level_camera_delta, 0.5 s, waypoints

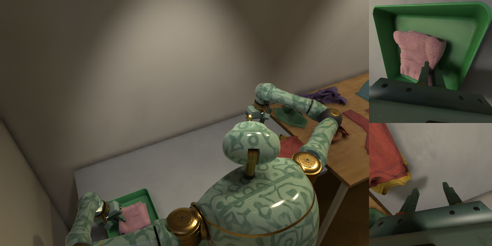R 289 941 1065, -17 98 -3, -94 -17 -31, 60. L -339 1114 681, 40 90 18, -86 43 -26, 10. Base. Camera 1152, -4 64 77, 100 6 0

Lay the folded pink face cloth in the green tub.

R500500500 L499501501500500500515 B500500500
